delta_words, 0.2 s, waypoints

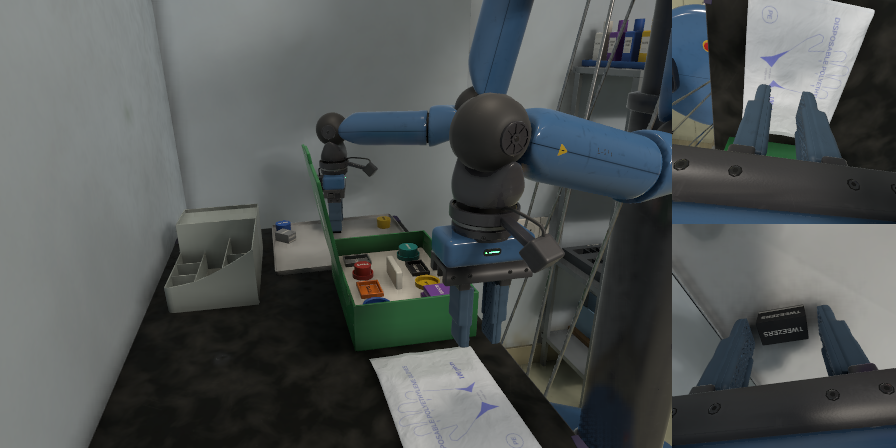R -18 403 1092, 0 100 1, -5 1 -100, 59. L 144 310 462, 0 100 0, -99 0 -14, 26. Base. Camera 432, -2 35 94, 100 5 0

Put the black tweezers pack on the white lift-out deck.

R down 2 close 20 L right 0 B500500500
